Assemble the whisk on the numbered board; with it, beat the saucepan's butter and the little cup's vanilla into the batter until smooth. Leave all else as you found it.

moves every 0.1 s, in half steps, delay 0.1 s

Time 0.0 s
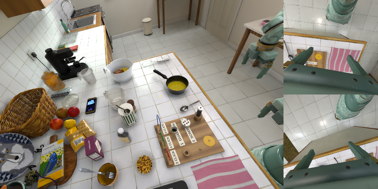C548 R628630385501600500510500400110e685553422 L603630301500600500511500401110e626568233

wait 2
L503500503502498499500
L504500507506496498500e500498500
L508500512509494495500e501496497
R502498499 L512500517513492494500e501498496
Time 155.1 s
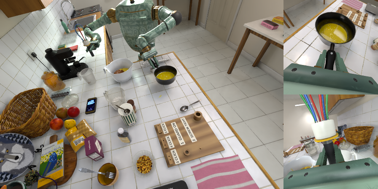C548 R371623492492500400400500508022e340622618 L502650449536571439414500450028e552590518

L405462595506540500500
L407460592504538499500
L408462592504536499500
L407466588502536499500
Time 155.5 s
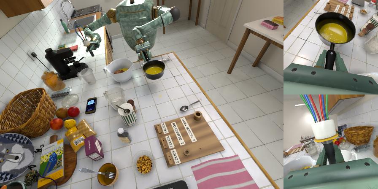C548 R371623492492500400400500508022e340622618 L487641459523573435406501466028e548583519

L408468585500536500500
L410468583498534501500
L412468582498534501500
L413470580498532501500
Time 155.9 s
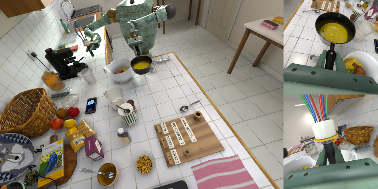C548 R371623492492500400400500508022e340622618 L471634469510573432401500485028e540578519

L413472580498530501500
L414476577496530501500
L416482577497528503500
L419490578495528504500
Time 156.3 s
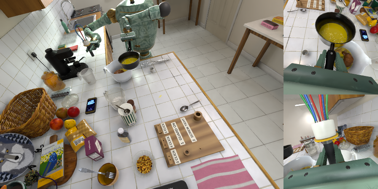C548 R371623492492500400400500508022e340622618 L454628480497573431400499503028e530574520

L419500578495526504500
L419508578493526504500
L419512578495524504500
L420510575494522506500
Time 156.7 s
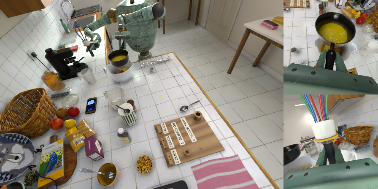C548 R371623492492500400400500508022e340622618 L438630491485570431402499521028e518575521

L422510575494520508500
L424508570495520510500
L434504560500516513500
L447500549503512520500
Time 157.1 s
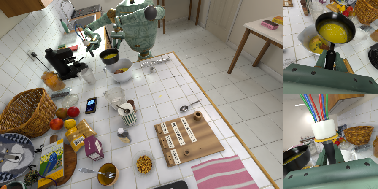C548 R371623492492500400400500508022e340622618 L423632503471568433407497537028e507578522

L465492535508506529500
L483488525511500534500
L495482516517496539500
L502482512520496542500
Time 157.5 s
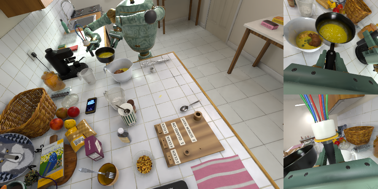C548 R371623492493500400400500507022e340622618 L418631506454566440412476540028e511584519

L506482511521498544500
L508482512518498542500
L509484514518498540500
L511484515516500537500
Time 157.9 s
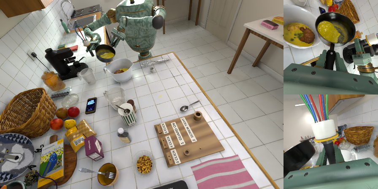C548 R371623492493500400400500507022e340622618 L419628505436557449424446534028e523594514

L511486515513500532500
L511488515510500528500
L508490518508502525500
L509492520507504521500
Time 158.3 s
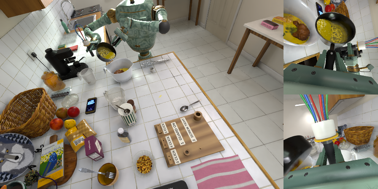C548 R371623492493500400400500507022e340622618 L422626504425547454437427528028e533604513

L509492520506504519500
L509494520506502517500
L509494520506500519500
L510496522504502520500
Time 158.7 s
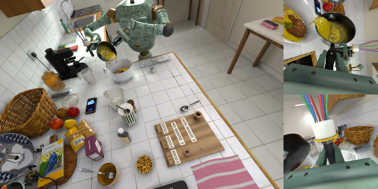C548 R371623492492500400400500508022e340622618 L424624503419539457448417522028e539610514

L513498519504502520500
L513498521506502519500
L512496523506502519500
L510496524506502519500
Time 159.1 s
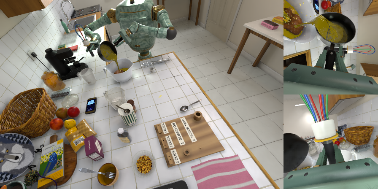C548 R371623492493500400400500507022e340622618 L426624502414530459461409516028e545619516

L508496525504504520500
L510498524504504520500
L511498526506504519500
L511498528507504521500
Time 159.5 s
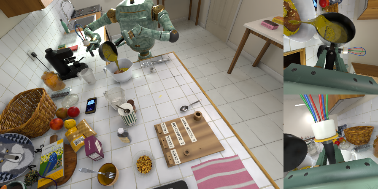C548 R371623492493500400400500507022e340622618 L429624501410519461475404509028e550627519

L510496528507504521500
L508496529507506521500
L508494531508506523500
L508494531508506523500
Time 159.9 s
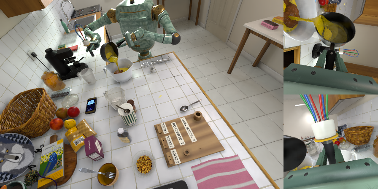C548 R371623492493500400400500507022e340622618 L431625499408509462490401502028e555637524

L508492531508506523500
L510488530506506523500
L510488530506508525500
L508486531506508525500
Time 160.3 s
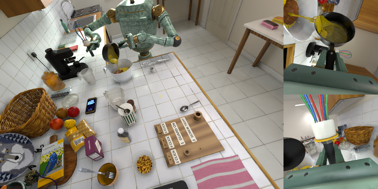C548 R371623492493500400400500507022e340622618 L434625498407498462504400495028e557646530

L506486532506506523500
L505484534504506520500
L503482535503506514500
L501482534499506511500
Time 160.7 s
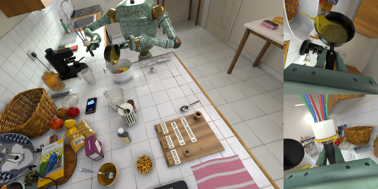C548 R371623492492500400400500508022e340622618 L436626497408490461515402489028e558653536

hold
L498482537496508508500
hold
L496480537
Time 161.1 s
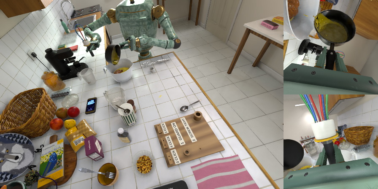C548 R371623492492500400400500508022e340622618 L437626496408489462517402488028e558653537

L496478537494506506500
hold
L496480539
hold
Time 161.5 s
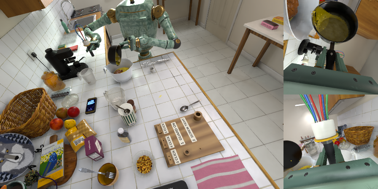C548 R371623492492500400400500508022e340622618 L437626496408489461517402489028e558654537

hold
hold
hold
hold
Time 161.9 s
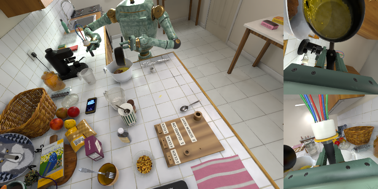C548 R371623492492500400400500508022e340622618 L437626497409488461517402489028e558654537

hold
hold
hold
hold
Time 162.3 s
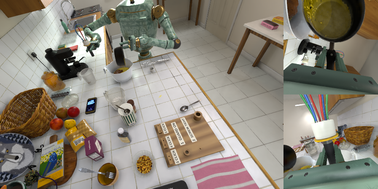C548 R371623492492500400400500508022e340622618 L437626497409488461517402489028e558654537

hold
hold
L498480537
hold
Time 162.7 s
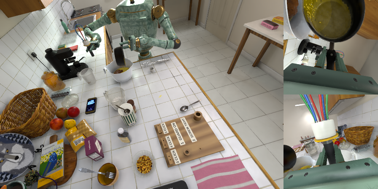C548 R371623492492500400400500508022e340622618 L437626497409488461517402489028e558654537

hold
hold
hold
hold
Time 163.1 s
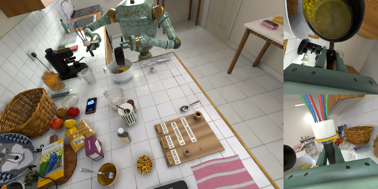C548 R371623492492500400400500508022e340622618 L437625497409488461517402489028e558654537

hold
hold
hold
hold
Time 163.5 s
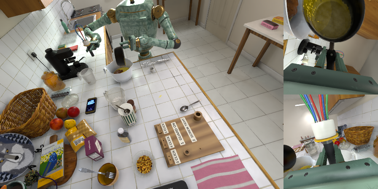C548 R371623492492500400400500508022e340622618 L437625497409488461517402489028e558654537

hold
hold
hold
hold
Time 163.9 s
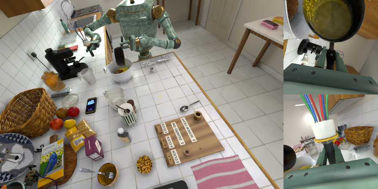C548 R371623492492500400400500508022e340622618 L437625497409488461517402489028e558654537

hold
hold
L492482539491508499500
L488482540489508493500
